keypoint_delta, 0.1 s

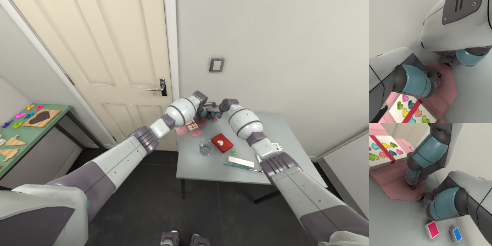R 222 738 709, 10 99 10, -67 -1 74, 0, tips 47 80 126, 29 55 79, 7 50 80. L 117 736 664, 1 93 -37, 1 -37 -93, 0, tips 46 -80 126, 28 -55 79, 8 -50 80. Base. Camera 1539, 0 75 66, 100 0 0

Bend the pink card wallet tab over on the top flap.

R502496493501500496504500499t500498500i500501500m500500500 L499504501500500497499500497t499497500i501500500m500500500 B500500500
